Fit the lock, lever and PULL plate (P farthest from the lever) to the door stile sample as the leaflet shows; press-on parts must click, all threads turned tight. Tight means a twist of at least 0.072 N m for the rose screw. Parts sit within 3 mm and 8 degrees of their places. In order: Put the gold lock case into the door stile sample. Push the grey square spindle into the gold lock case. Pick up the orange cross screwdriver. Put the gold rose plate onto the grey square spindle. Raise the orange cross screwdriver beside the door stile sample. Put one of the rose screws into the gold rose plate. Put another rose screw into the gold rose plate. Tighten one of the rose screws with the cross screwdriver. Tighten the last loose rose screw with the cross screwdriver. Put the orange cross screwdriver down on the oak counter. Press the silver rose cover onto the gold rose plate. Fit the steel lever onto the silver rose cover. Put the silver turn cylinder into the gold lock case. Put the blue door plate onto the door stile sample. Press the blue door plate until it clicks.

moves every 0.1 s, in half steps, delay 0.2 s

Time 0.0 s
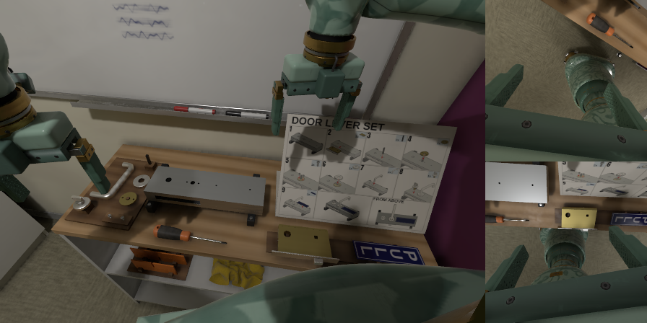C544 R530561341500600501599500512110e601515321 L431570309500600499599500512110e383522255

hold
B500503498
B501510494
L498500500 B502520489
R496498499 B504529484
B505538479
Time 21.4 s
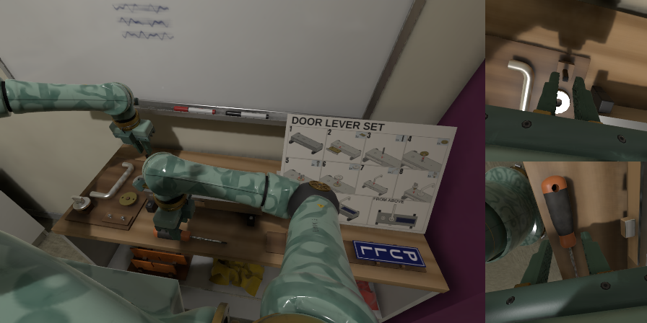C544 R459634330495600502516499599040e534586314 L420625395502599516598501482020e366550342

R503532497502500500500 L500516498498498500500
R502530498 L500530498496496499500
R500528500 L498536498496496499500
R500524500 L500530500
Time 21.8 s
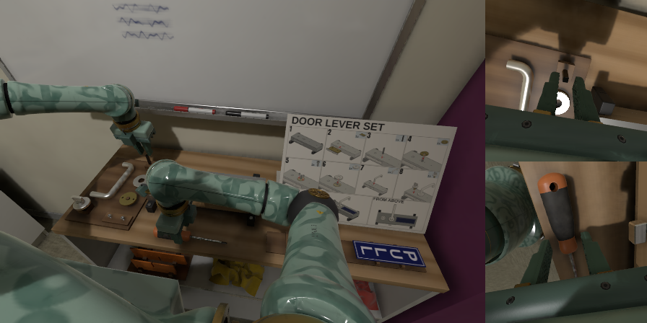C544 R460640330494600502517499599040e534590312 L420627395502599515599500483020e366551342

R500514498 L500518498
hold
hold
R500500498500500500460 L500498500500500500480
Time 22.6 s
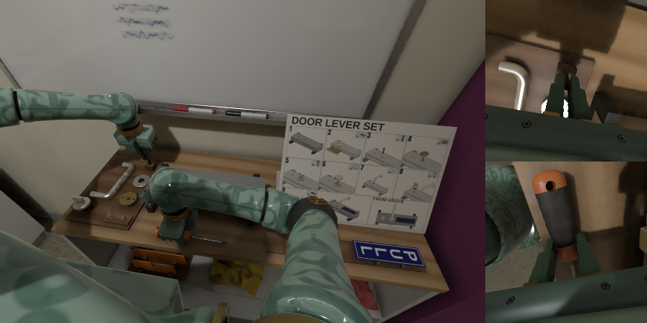C544 R460644330494600503516498599026e534593310 L420633395503599514599500485007e367554343

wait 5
R500496498
hold
hold
R500496502 L500496498
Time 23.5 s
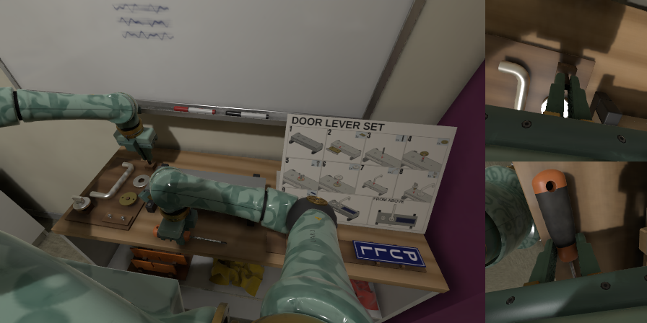C544 R460644330494600503517498599026e534593311 L420633395502599514599500485007e367554343

R502480511e501494504 L500478498
R504458519500500502500 L503454497
R515432526502500511500 L515430489
R527412526504500521500 L529416478
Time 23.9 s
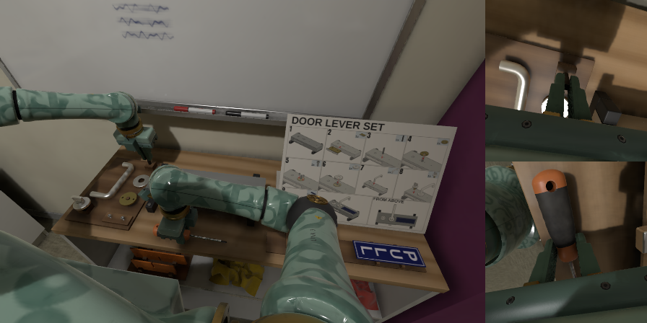C544 R460642331494600502517498599026e534592311 L420631395502599514599500485007e367554343

R547408512506498538500 L553424460e518446502
R560414496507498553500 L575444446
R566418489509500561500e620528391 L589470437
R561422491511500564500 L594488432
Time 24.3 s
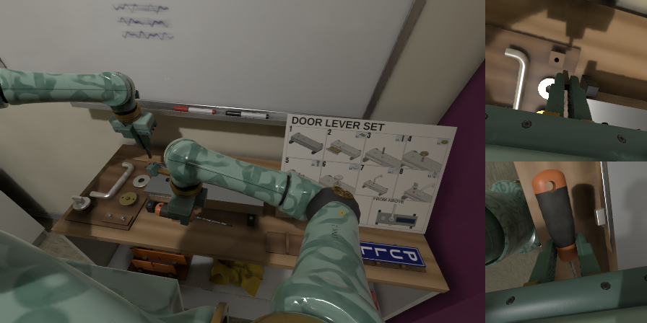C544 R465626336479598505516498599026e545586309 L426616391503599514599500485007e368544342

R552430497513502562500 L597498431
R542436503513506562500 L596498433
R535446509515510563500 L590500435500498500500
R529452516516514561500e520534398 L580502443
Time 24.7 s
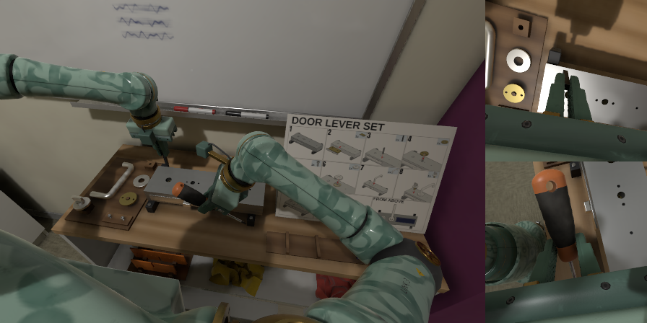C544 R479608334435574515518497598026e569592279 L448612375502599514599500485007e383538344

R525454518516516561500 L558506457
R524456520516516561500 L539508471
R527458518517516557500 L520506484
R527462516513514552500
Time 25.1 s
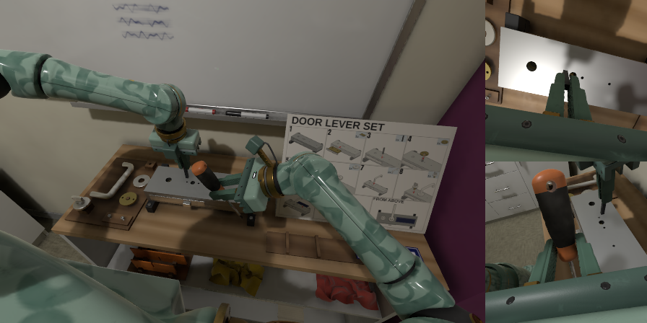C544 R485599337414542527528496596026e571597264 L462613365501599515599501486007e393537344

R520470512510510541500
R512480509508508528500
R507490506
R502498500501502504500
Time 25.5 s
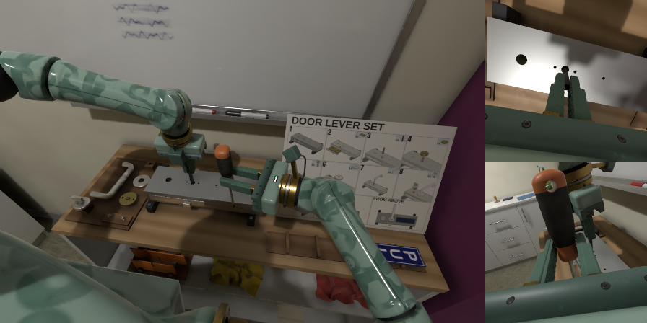C544 R492591340408506539539498592026e565607253 L464614363502599514599500486007e395537344

hold
hold
hold
hold
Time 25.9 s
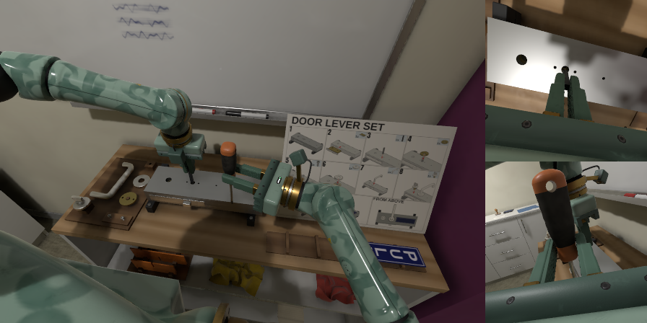C544 R493590341409500541541498591026e563609251 L464614363502599514599500486007e395537344

hold
R498498498
hold
R498500498
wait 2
L500502500
L500506502500502500500
L500510502
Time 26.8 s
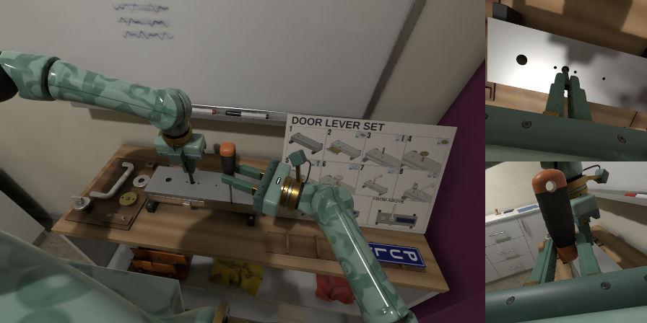C544 R492590341409500541541498591026e563609251 L464614363502599514599500486007e395537344

L498510500502502500500
L498510500
L500510500
L500510500
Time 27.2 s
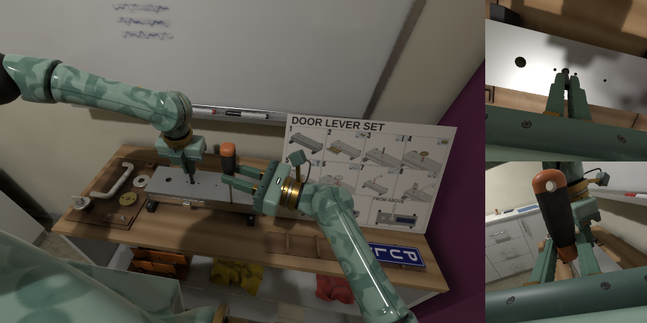C544 R492590341409500541541498591026e563609251 L464616363502599515599500485007e395538345

L500510498
L500510498
L500512500
L498512500
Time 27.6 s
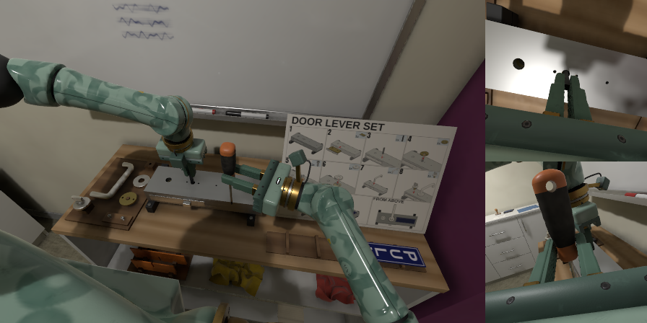C544 R492590341409500541541498591026e563609251 L464618363502599515599501484007e396540345

L498510498
L500510498
L500510500
L500510500
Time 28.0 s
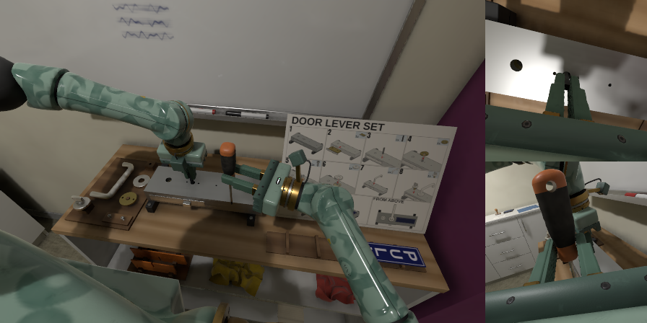C544 R492590341409500541541498591026e563609251 L464621363502599515599501484007e396542345

L500510500
L500508498
L498504498
L498502498
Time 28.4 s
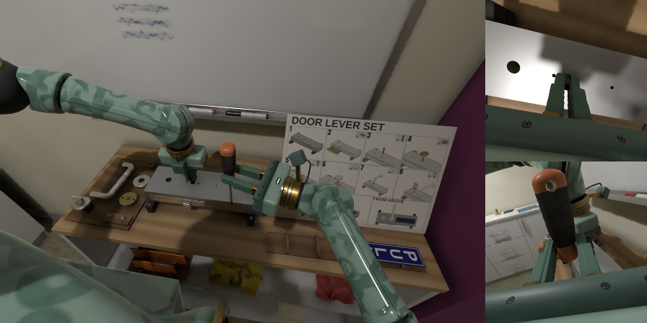C544 R492590341409500541541498591026e563609251 L464624364502599515599501484007e396543345

hold
hold
L500498500500500500500
hold
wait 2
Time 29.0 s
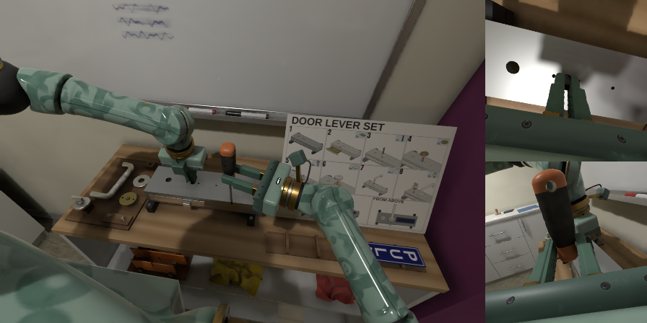C544 R492590341409500541541498591026e563609251 L464624364502599515599500484007e396543345

L500500498500500500513
hold
hold
hold
L498496500
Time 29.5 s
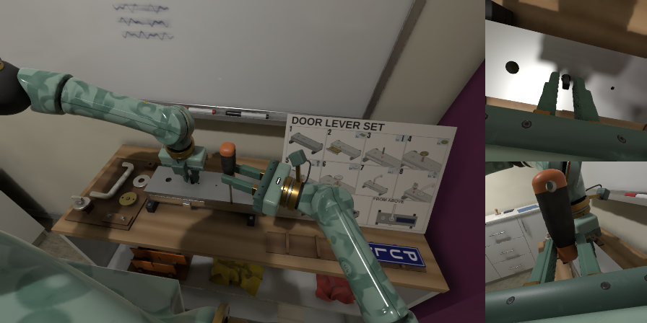C544 R492590341409500541541498591026e563609251 L464624363502599515599501484020e396544345

L496480499
L490464498498504500510
L460468494496514501500
L426484490493524503519
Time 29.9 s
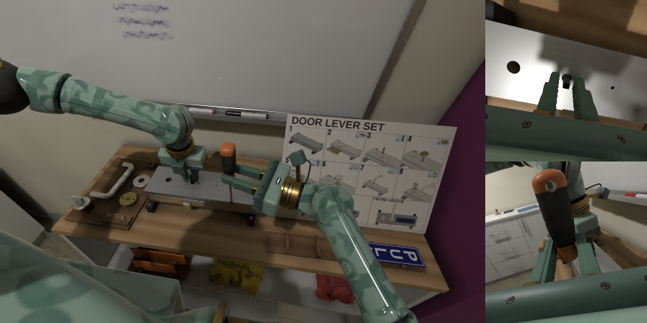C544 R492590341409500541541498591026e563609251 L464622363502599515599500484020e396543345

L404500488491528504500
R498498500 L399508487491532504529
L395514486491534504500
L395514486491534504508
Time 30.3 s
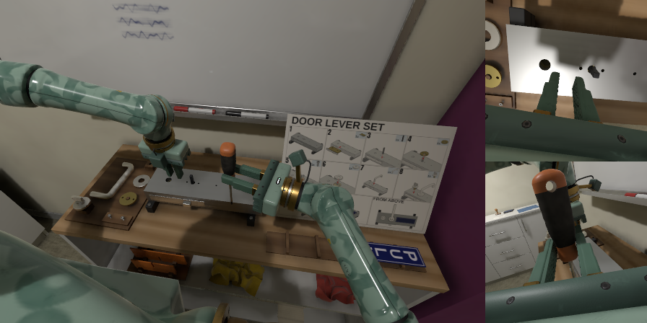C544 R492590341409500541541498591026e563609251 L451618362503599511595501470020e382541345

L395516486491534506500
L399522487491532506505
L415540488491526504500
L435558490493518503500
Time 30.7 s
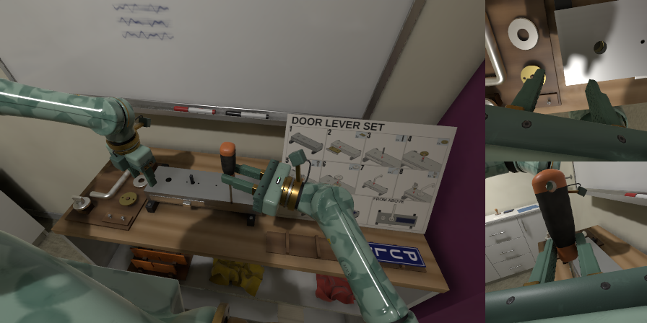C544 R492590341409500541541498591026e563609251 L429621360502600504585501447056e361544340

L459560493
L480546498500502502500
L494526499
hold
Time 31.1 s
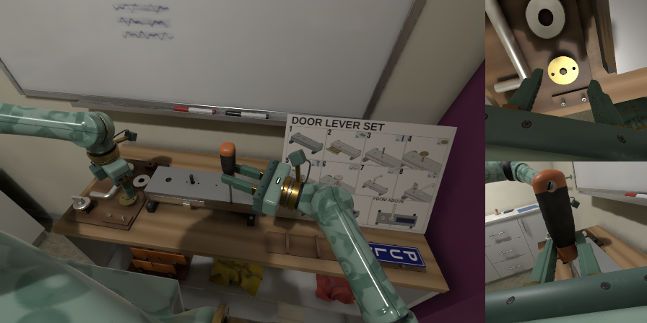C544 R492590341409500541541498591026e563609251 L415631358500600499577499436061e351551336

hold
hold
L500512498
L498522498500502498500
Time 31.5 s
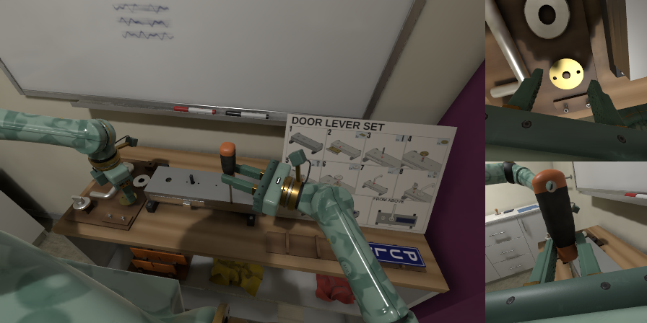C544 R492590341409500541541498591026e563609251 L414635358500600499577500436061e351553336

L498526498
L500520500
L500512498
hold
